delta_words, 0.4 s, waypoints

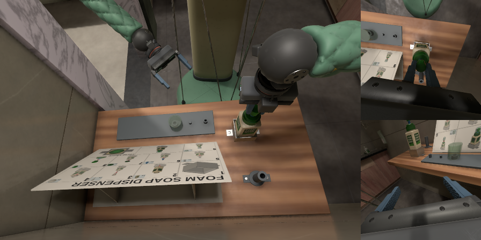R -86 664 457, 66 27 -70, -73 1 -68, 110. L 144 496 222, -1 100 0, 100 1 -8, 24. Camera 690, -11 92 37, 99 12 0

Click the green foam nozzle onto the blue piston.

R near 1 tipaway 0 L right 2 down 2 tipaway 0 open 15
